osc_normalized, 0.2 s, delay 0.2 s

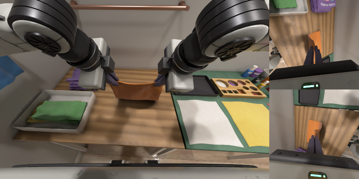R 406 -94 1013, 46 11 -88, -89 4 -45, 3. L 413 81 1013, 44 -15 -88, 89 -4 45, 8. Base. Head 0 50. Camera 147 0 1280, 64 0 -77, 0 -100 0

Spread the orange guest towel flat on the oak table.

[0.104, -0.004, 0.085, 0.000, -0.077, 0.002, 1.00, 0.107, -0.003, 0.089, -0.017, -0.068, 0.000, 0.89, 0.000, 0.000, 0.000, 0.000, 0.000]
